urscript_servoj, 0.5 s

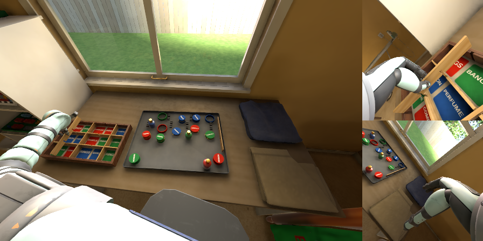R joints 116 133 -88 135 136 -81 29, 298 -363 442, -1 0 -100, 92 39 -1, 81, tips 13 -10 103, 18 89 104, 3 90 105. L joints -4 63 9 61 46 -77 107, 253 792 81, 3 9 -100, 21 -98 -8, 0, tips 13 -32 104, 18 -45 105, 4 -45 105. Torso joints 300. Camera 102 27 664, 60 22 -77, 32 -95 -2
servoj([2.0247, 2.3137, -1.5277, 2.3560, 2.3740, -1.4205, 0.5007]) # right
rq_move(0) # right
set_thumb([0.013, -0.010, 0.103]) # right
set_index([0.018, 0.089, 0.104]) # right
set_middle([0.003, 0.090, 0.105]) # right
servoj([-0.0767, 1.0990, 0.1590, 1.0672, 0.7987, -1.3435, 1.8669]) # left
rq_move(254) # left
set_thumb([0.013, -0.032, 0.104]) # left
set_index([0.018, -0.045, 0.105]) # left
set_middle([0.004, -0.045, 0.105]) # left
set_torso([0.300])

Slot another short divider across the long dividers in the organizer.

servoj([-0.0620, 1.0833, 0.1403, 1.0419, 0.7676, -1.3189, 1.8706]) # left
rq_move(255) # left
set_thumb([0.015, -0.045, 0.099]) # left
set_index([0.017, -0.036, 0.102]) # left
set_middle([0.004, -0.041, 0.103]) # left
